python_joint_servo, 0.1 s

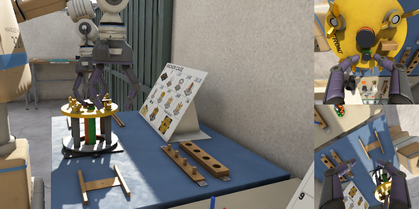R joints 134 44 -126 131 -68 20 21, 307 -299 222, 0 0 -100, -87 50 0, 51, tips 0 -34 146, 0 33 147. L joints 113 -5 -110 104 -52 13 20, 300 -24 166, -1 -20 -98, 100 -3 -1, 33, tips 0 25 145, 0 -25 146. Torso joints 547. Base. Camera 163 -864 367, 40 88 -24, 91 -41 3
right.servo_j([2.345, 0.773, -2.196, 2.285, -1.186, 0.356, 0.365])
right.gripper.move(0.051)
right.move_thumb(0.000, -0.034, 0.146)
right.move_index(0.000, 0.033, 0.147)
left.servo_j([1.967, -0.081, -1.915, 1.815, -0.912, 0.224, 0.342])
left.gripper.move(0.033)
left.move_thumb(0.000, 0.025, 0.145)
left.move_index(0.000, -0.025, 0.146)
torso.move(0.547)
base.move(0.000, 0.000, 0.000)

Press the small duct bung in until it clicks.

right.servo_j([2.344, 0.767, -2.192, 2.284, -1.185, 0.358, 0.370])
right.gripper.move(0.052)
right.move_thumb(0.000, -0.034, 0.145)
right.move_index(0.000, 0.034, 0.147)
left.servo_j([1.971, -0.081, -1.912, 1.815, -0.914, 0.228, 0.344])
left.gripper.move(0.037)
left.move_thumb(0.000, 0.027, 0.146)
left.move_index(0.000, -0.027, 0.147)
